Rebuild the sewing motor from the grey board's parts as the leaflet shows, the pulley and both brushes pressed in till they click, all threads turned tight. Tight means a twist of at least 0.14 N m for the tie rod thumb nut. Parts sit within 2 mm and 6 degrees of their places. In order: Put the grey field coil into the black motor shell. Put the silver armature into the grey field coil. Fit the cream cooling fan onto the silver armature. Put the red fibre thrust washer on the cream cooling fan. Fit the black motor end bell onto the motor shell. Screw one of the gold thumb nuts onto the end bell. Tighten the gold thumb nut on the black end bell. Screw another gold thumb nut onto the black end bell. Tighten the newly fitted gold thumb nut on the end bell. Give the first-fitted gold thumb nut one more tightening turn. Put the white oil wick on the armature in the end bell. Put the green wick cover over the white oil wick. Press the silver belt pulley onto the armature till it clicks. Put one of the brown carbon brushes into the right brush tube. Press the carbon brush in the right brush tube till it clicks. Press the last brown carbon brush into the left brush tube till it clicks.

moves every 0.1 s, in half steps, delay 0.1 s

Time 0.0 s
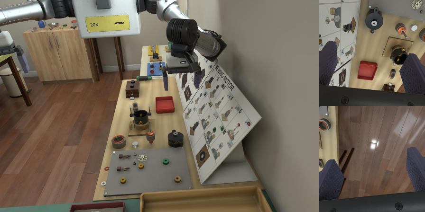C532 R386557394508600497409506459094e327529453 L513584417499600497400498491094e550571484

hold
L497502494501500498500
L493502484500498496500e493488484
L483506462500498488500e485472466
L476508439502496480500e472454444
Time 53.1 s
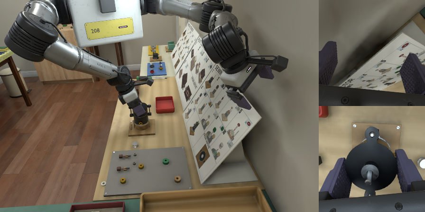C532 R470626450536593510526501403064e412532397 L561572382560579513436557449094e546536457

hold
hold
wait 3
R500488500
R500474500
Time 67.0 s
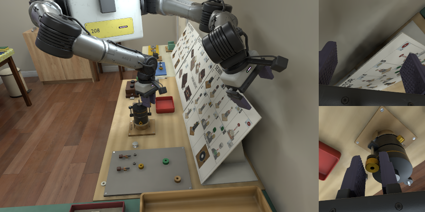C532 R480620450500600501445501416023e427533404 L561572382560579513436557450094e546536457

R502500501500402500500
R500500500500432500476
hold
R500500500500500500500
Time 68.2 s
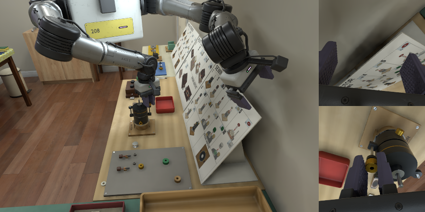C532 R480620450500600500412500452017e426535403 L561571382560579513436557449094e546536457

R501500503502622501500
R501500503502622501500e487532499
R502500501500622500500
R502500501500622500500
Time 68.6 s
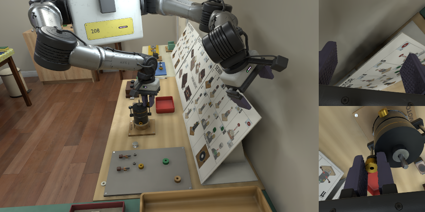C532 R480620450500600500407500537017e423541403 L561571382560579513436557449094e546536457

R502500501501622498500e484534500
R502500501501622498500
R502500501501622498500
R502500501500622500500e485534503
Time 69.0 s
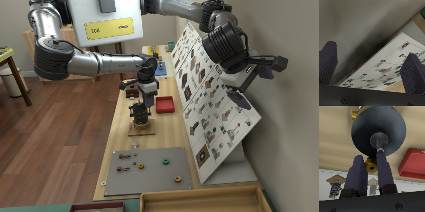C532 R480620450500600500469500595017e419548403 L561572382560579513436557449094e546536457

R502500501500622500500
R502500501501622498500
R502500501501622498500
R503500499500622500500e485540510
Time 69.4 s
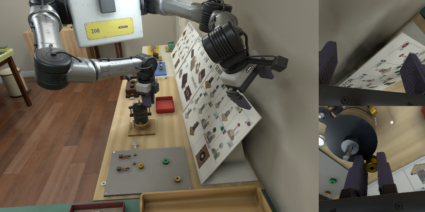C532 R480620451500600500553500585017e416556404 L561572382560579513436557449094e546536457

R503500499502622501500
R503500499501622498500
R503500499500622500500e484546516
R501500498500618500500
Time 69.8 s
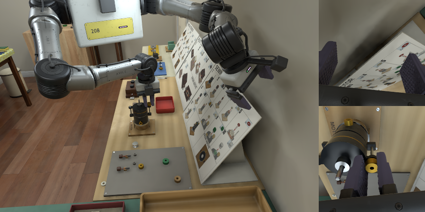C532 R480620451500600500599500513017e412566406 L561572382560579513436557450094e546536457

R501500498500598500500e487534513
R501500498500570500500
R501500498500536500500
R500500500500514500500
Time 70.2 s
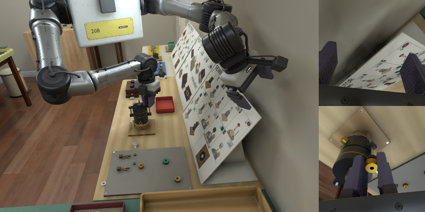C532 R480620451500600500588500453017e410573409 L561572382560579513436557450094e546536457

hold
hold
R500500500500494500510
R501500498500484500507
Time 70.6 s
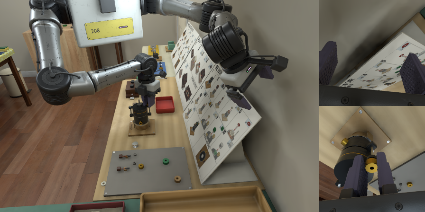C532 R480620451500600500587500451017e410574410 L561572382560579513436557449094e546536457

R501500498500468500500
R500500500501448498500
R500500500501418498500e509464484
R500500500500394500500
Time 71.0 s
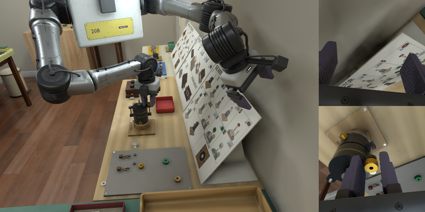C532 R480620451500600501597500478024e410572408 L561571382560579513436557449094e546536457

R501498498498380499500
R499500502500378500500e516454484
R499500502500378500500
R500500500500378500500
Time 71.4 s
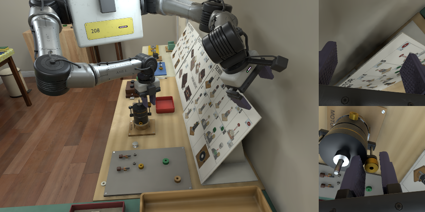C532 R480620451500600500581500559024e413562405 L561572382560579513436557450094e546536457

R500498500500378500500
R500500500500378500500e518456492
R500500500500378500500
R500500500500378500500
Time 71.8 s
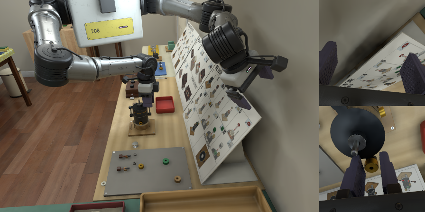C532 R480620451500600500507500600024e417554403 L561572382560579513436557449094e546536457

R500498500500378500500
R500500500500378500500e519460500
R500500500500378500500
R500500500500378500500
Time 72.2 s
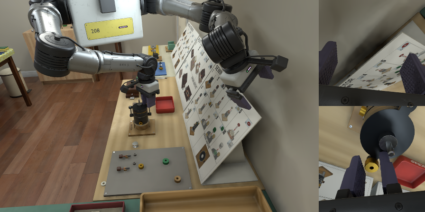C532 R480620451500600500428500569024e421546403 L561571382560579513436557449094e546536457

R500500500500378500500
R500498500500378500500
R500498500500378500500e517464503
R500500500501378498500
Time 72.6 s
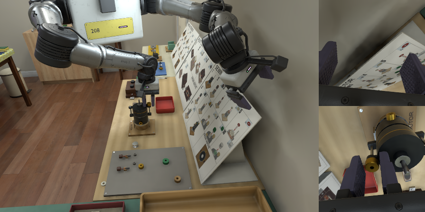C532 R480620451500600500401500488024e424539403 L561572382560579513436557449094e546536457

R500500500501378498500
R500500500498378499500
R500498500498378499500e520470509
R500500500500384500500
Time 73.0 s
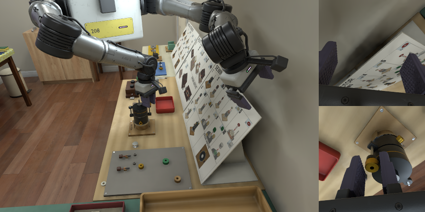C532 R480620450500600500446500416024e427533404 L561571382560579513436557449094e546536457

R500500500500404500500
R500500500500432500476
hold
R500500500500500500500
